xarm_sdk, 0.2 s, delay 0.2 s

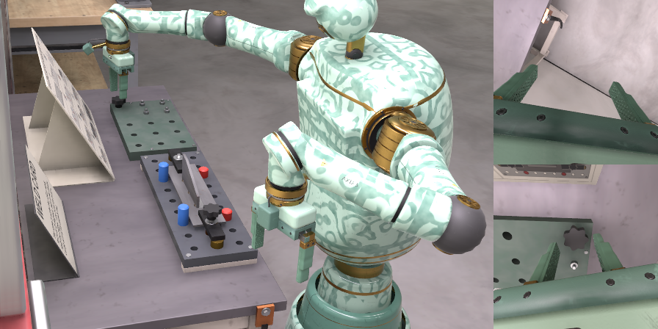R 490 -654 77, 0 0 -100, 26 -97 0, 53. L 390 399 196, -1 0 -100, -34 94 0, 110. Base. Camera 837 1432 965, -30 -83 -47, -95 31 6
right.set_servo_cartesian([490.5, -654.4, 76.6, 180.0, -0.2, 15.1])
right.set_gripper_position(406)
left.set_servo_cartesian([390.5, 399.4, 195.9, 179.7, -0.4, -159.9])
left.set_gripper_position(850)
base.move(0.0, 0.0, 0.0)

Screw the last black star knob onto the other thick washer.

right.set_servo_cartesian([492.2, -654.0, 73.8, 179.6, -0.1, 15.1])
left.set_servo_cartesian([390.4, 399.6, 195.8, 179.7, -0.4, -159.9])
